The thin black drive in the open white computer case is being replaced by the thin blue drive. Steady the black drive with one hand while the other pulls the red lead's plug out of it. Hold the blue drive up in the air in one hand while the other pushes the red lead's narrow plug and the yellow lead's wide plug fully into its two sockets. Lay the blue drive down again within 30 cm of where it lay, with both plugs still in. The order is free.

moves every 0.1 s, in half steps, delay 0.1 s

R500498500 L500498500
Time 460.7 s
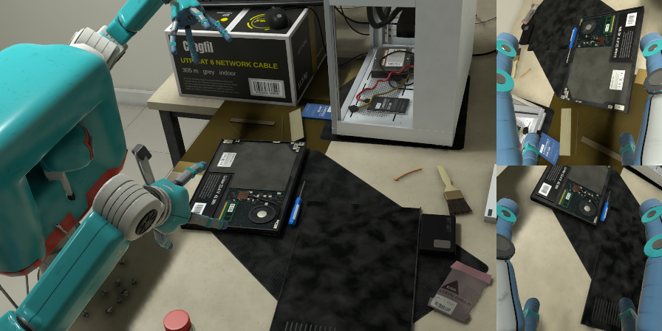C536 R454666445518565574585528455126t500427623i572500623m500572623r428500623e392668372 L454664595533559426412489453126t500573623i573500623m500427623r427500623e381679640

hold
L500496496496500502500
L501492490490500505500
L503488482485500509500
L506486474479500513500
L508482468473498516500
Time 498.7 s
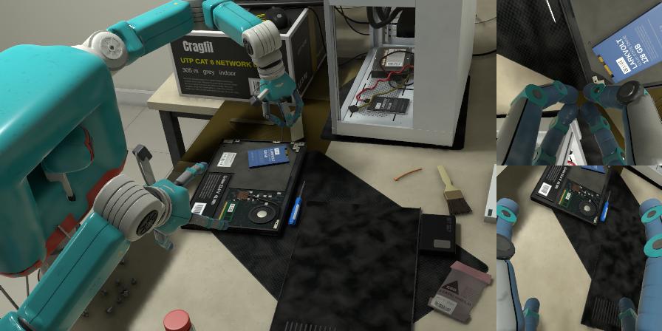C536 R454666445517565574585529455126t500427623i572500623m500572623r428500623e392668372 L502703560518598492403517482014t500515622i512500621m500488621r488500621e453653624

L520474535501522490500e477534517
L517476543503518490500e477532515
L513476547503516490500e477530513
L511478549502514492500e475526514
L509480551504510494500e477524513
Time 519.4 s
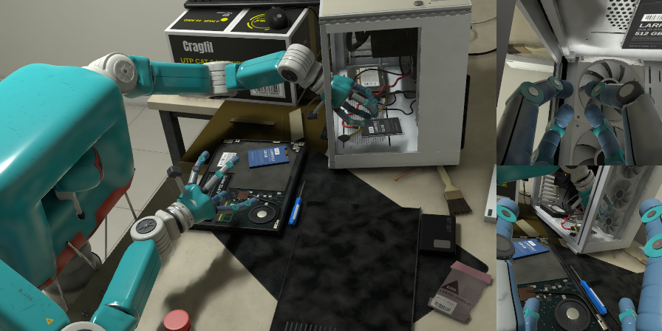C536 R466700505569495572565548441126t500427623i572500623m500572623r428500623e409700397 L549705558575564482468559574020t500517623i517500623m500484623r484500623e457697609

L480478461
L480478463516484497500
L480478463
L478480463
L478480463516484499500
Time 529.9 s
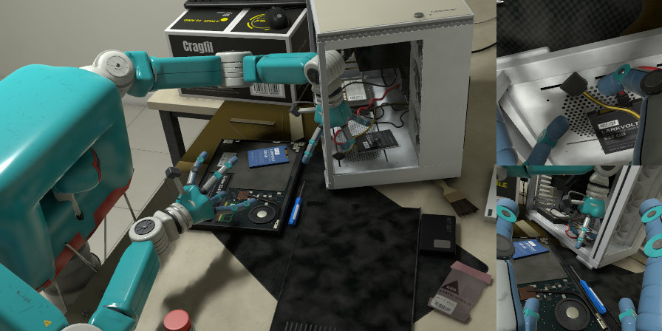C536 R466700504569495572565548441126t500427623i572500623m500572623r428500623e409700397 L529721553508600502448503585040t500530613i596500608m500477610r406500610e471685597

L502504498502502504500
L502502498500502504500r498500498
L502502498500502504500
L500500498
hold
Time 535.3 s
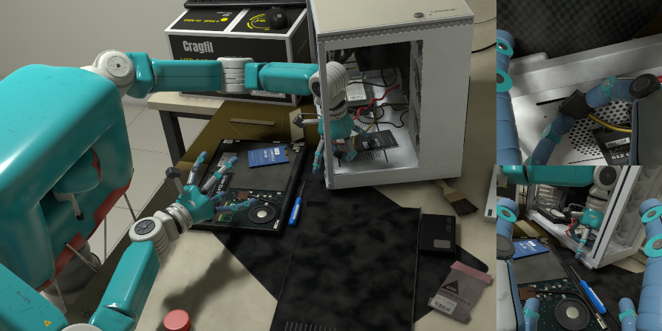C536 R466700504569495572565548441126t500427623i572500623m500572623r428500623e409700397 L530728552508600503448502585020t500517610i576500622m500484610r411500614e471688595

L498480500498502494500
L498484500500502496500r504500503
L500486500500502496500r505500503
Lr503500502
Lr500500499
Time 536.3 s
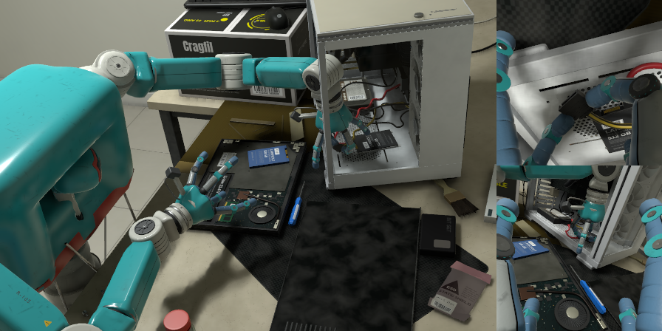C536 R466700504569495572565548441126t500427623i572500623m500572623r428500623e409700397 L531723552513599502450505586020t500517610i575500622m500484610r420500619e470686597

L495496544503512490500
L497496550505514488500
L499498550505514488500
L503502550503516488500
L511508549503516490500
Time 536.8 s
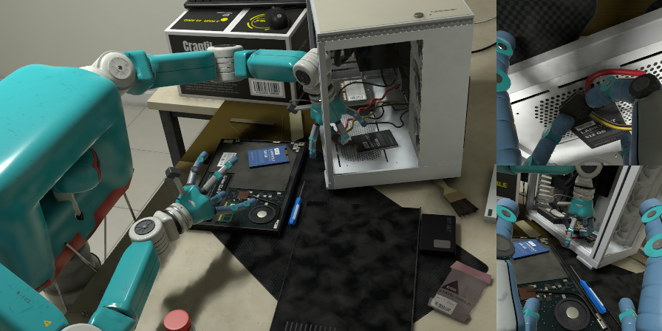C536 R466700504569495572565548441126t500427623i572500623m500572623r428500623e409700397 L530723565524597504462506592020t500517610i575500622m500484610r425500622e463684610

L517512545504514494500
L520512539504512496500
L516510531502512496500
L512508525502510498500
L509506519502506498500
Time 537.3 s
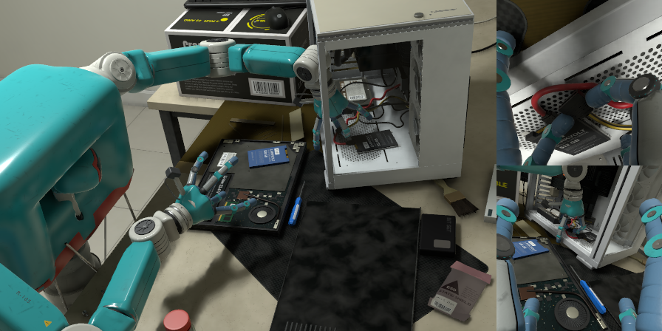C536 R466700504569495572565548441126t500427623i572500623m500572623r428500623e409700397 L535727575529596503473505596020t500517610i575500622m500484610r425500622e460684614

L505502510
hold
hold
hold
L498500500
L498504500
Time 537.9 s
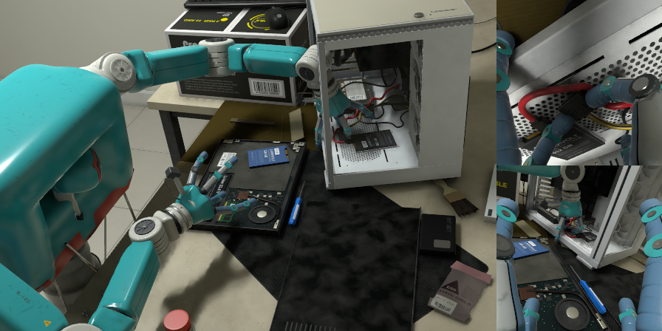C536 R466700504569495572565548441126t500427623i572500623m500572623r428500623e409700397 L536728578530595503476504597019t500517610i576500622m500484610r425500622e459684614

L498508500
L498512500
L498496500
hold
hold
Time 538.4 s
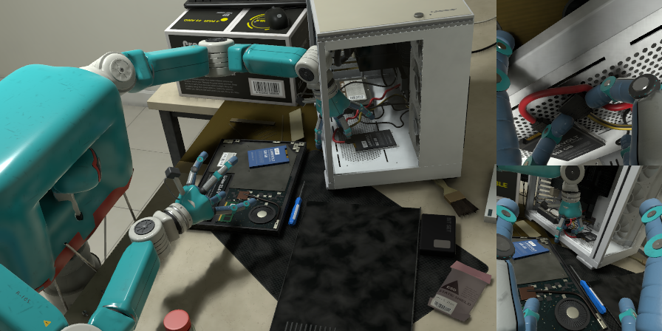C536 R466700504569495572565548441126t500427623i572500623m500572623r428500623e409700397 L536728578530595504476504597020t500517610i576500622m500484610r425500622e459684614

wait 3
Li501500500m500514491r499500499
Lt500496497i508500496m500508495r492500496
Lt500502500i515500491m500499499r484500491
Lt500505501i515500490m500495501r485500491
Lt500505501m500494501r489500492
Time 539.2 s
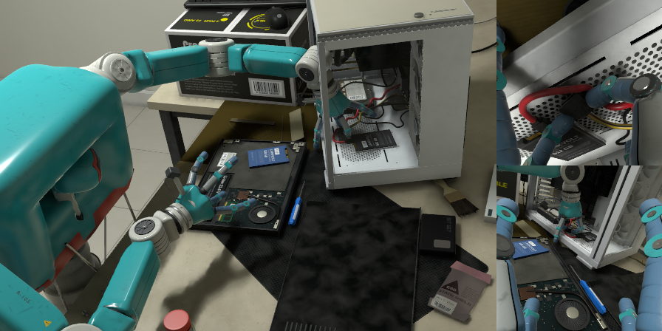C536 R466700504569495572565548441126t500427623i572500623m500572623r428500623e409700397 L536728578530595503476504597023t500518610i587500615m500482610r412500615e459684614

Lt500505502i507500495m500494501r491500493
Lt500504502m500497501
Li503500498m500499500
Lt500503502i503500498
Lm500501500
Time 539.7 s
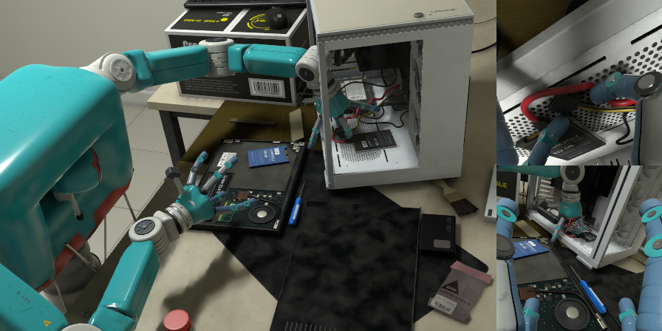C536 R466700504569495572565548441126t500427623i572500623m500572623r428500623e409700397 L536728577530595503476504597031t500521611i594500610m500478611r403500608e459684614

hold
hold
hold
hold
hold
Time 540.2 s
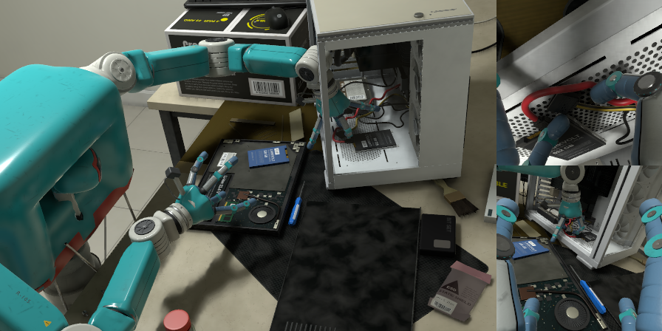C536 R466700504569495572565548441126t500427623i572500623m500572623r428500623e409700397 L536728577530595503476504597031t500522611i596500608m500478611r403500608e459684614

L492480502t500500502m500503500
L486462499498496500500t500496501m500505500
L482458495494486502500t500494500m500505500
L480466493492476504500t500494499m500505500
L481478491490468503500t500499498m500503498
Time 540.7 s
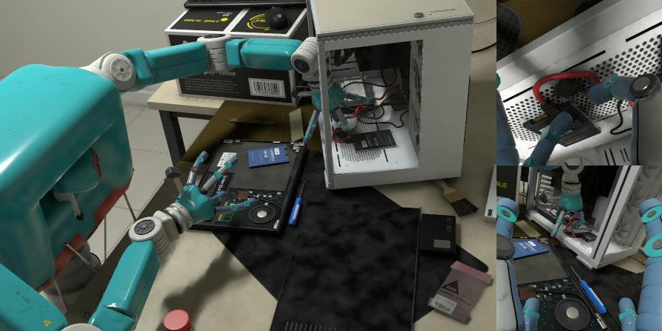C536 R466700504569495572565548441126t500427623i572500623m500572623r428500623e409700397 L533721577529596503469506595023t500518612i596500608m500482611r403500608e459682616

L483486491488464503500t500496497i498500502m500507496r502500502
L485490491488464503500t500499499i499500500m500503499r501500500
L485490491490466503500t500496498i498500502m500506497r502500502
L483490491490466505500t500500501i501500499m500497502r499500499
L483490491490466503500i503500497m500497502r497500497
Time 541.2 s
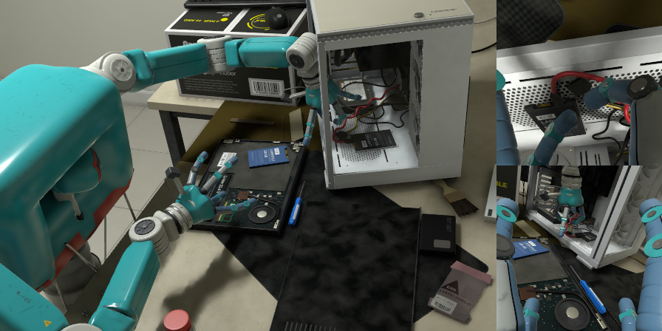C536 R466700504569495572565548441126t500427623i572500623m500572623r428500623e409700397 L529719574525597502439514578012t500514609i594500611m500489609r406500611e459682615

L485488491490466503500t500501502i503500497r497500497
L485488491488466503500
L487490491488464503500i503500497r497500497
L489494491490464503500r498500498
L492496494492466502500
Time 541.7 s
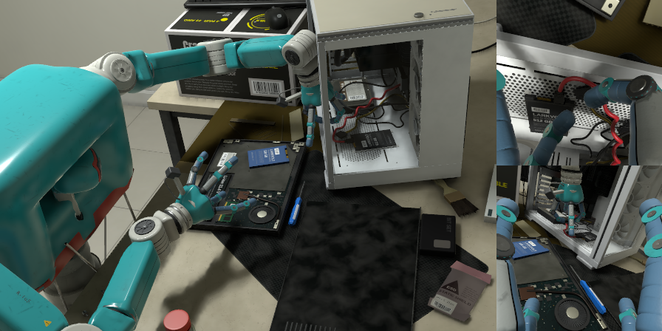C536 R466700504569495572565548441126t500427623i572500623m500572623r428500623e409700397 L525716571521598499416519552017t500515611i594500610m500485611r406500610e459684615

L498496496492466500500
L500496498490464497500
L500496496490464497500
L500498496492464500500
L500496496492464500500
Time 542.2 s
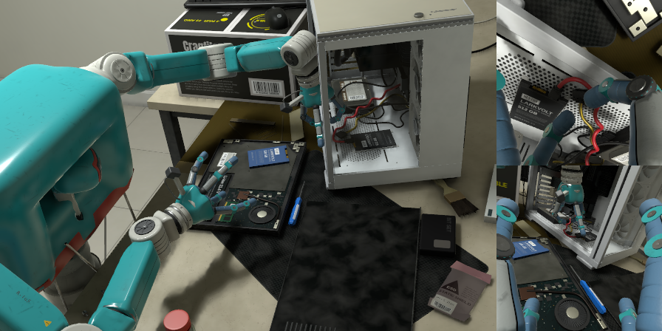C536 R466700504569495572565548441126t500427623i572500623m500572623r428500623e409700397 L525716570522597499404522519017t500515611i594500610m500485611r406500611e459687613

L500496496492464498500r498500498
L500498496492466498500
L500498496492466500500e502492502
L500496496492464500500
L500496496490464499500r498500498
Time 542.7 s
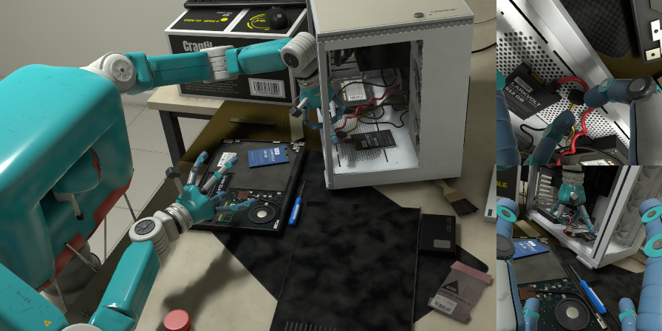C536 R466700504569495572565548441126t500427623i572500623m500572623r428500623e409700397 L525716569523597499404523484017t500515611i594500610m500485611r407500612e460688612

L498498496490464499500e500504498
L498498498492464500500
L500496496492466498500r498500498
L502498496492466498500
L504500496492464500500r498500498e502492500
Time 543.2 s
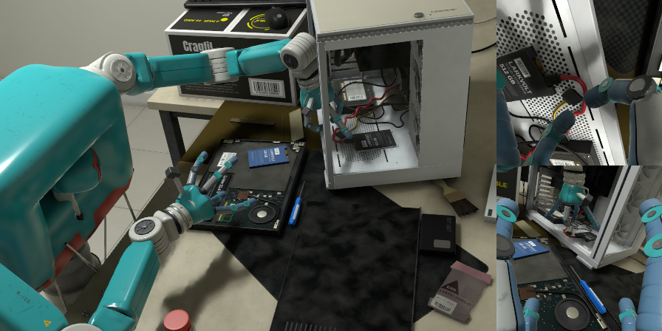C536 R466700504569495572565548441126t500427623i572500623m500572623r428500623e409700397 L526716568525597499416521450017t500515611i594500610m500485611r409500613e460689611

L506502496492464500500
L508502496492464498500
L510504497490464497500
L512502497490466497500
L510502497492466498500
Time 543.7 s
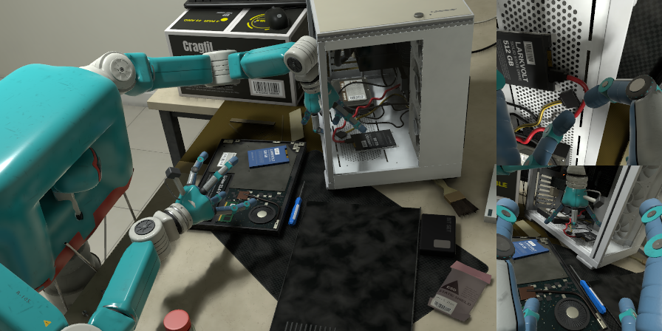C536 R466700504569495572565548441126t500427623i572500623m500572623r428500623e409700397 L528718567526597500438517423017t500515611i594500610m500485611r410500614e461690609

L510502497492464498500
L510502497490464497500
L510502497490464497500
L510502497492464500500
L510504497492466500500
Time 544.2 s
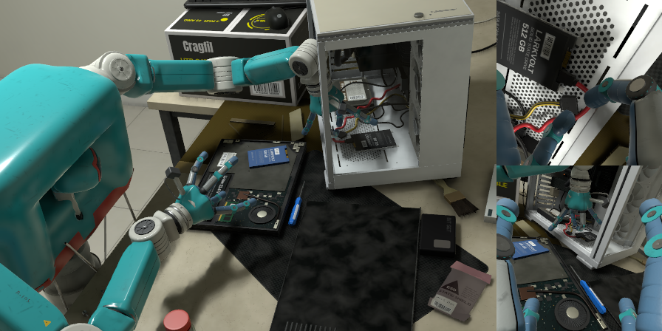C536 R466700504569495572565548441126t500427623i572500623m500572623r428500623e409700397 L531719566527596501469510406017t500515611i594500610m500485611r410500614e462693605

L510504497492466498500e505506490
L510502497492464498500
L510500497492468498500
L508502498492472498500
L506500500494476498500
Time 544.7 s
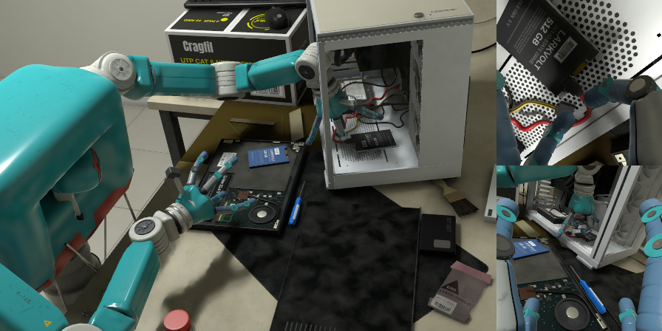C536 R466700504569495572565548441126t500427623i572500623m500572623r428500623e409700397 L535721565527596503500503400017t500515611i594500610m500485611r410500614e464695601

L504500498496484498500
L500498498498492500500
hold
hold
hold
L502506504500504500500
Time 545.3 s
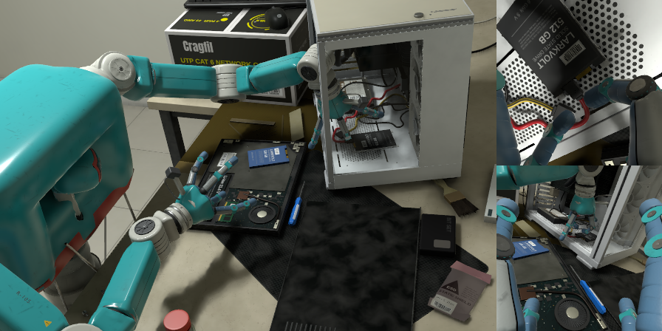C536 R466700504569495572565548441126t500427623i572500623m500572623r428500623e409700397 L535721565527596503511500401017t500515611i594500610m500485611r410500614e464696599

L502516506500506500500
L502518506500506502500
L502516506500506502500
L502512506500506502500
L500510504
